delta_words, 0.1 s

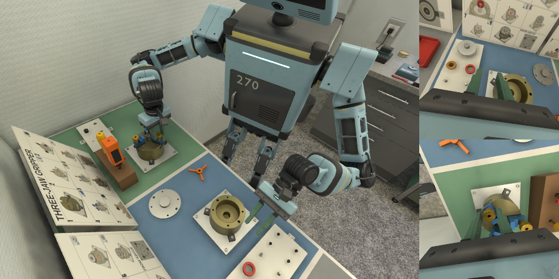R -172 636 608, 0 100 0, -68 0 -73, 33. L 164 620 243, -57 64 -51, -67 0 74, 32. Base. Camera 771, 4 73 68, 100 -5 0

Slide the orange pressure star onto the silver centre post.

R right 1 up 8 near 1 ccw 2 open 6 L right 0 B500500500
